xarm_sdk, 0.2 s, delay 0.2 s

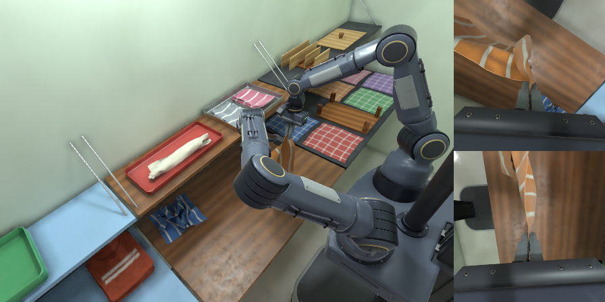R 479 -65 305, 0 15 -99, 100 2 0, 2. L 478 168 308, 0 -1 -100, -41 91 -1, 2. Base. Camera 50 659 1013, 55 -48 -69, -72 -69 -10
right.set_servo_cartesian([479.5, -64.6, 304.8, 179.9, -8.7, 91.2])
right.set_gripper_position(15)
left.set_servo_cartesian([477.7, 167.7, 307.6, -179.7, -0.1, -155.9])
left.set_gripper_position(15)
base.move(0.0, 0.0, 0.0)

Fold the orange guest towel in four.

right.set_servo_cartesian([478.9, -63.9, 304.5, 180.0, -8.2, 90.3])
right.set_gripper_position(0)
left.set_servo_cartesian([477.2, 170.7, 307.8, -180.1, 0.0, -140.5])
left.set_gripper_position(0)
base.move(0.0, 0.2, 0.0)
